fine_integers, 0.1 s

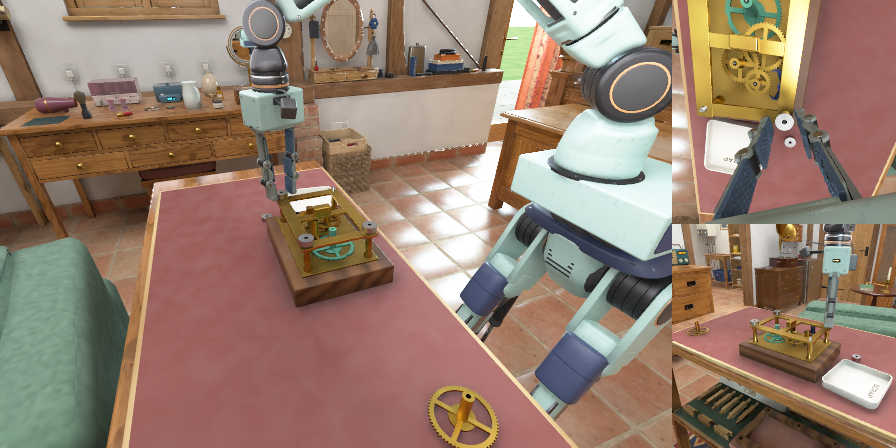R 558 -236 136, 0 0 -100, 93 38 0, 34. Base. Camera 673 399 428, -29 -81 -52, -94 35 -1
55849,-23583,13578,-17497,-26087,26,3363,0,0,0

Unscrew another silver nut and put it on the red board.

55852,-23436,13578,-17746,-25909,21,3523,5,0,2
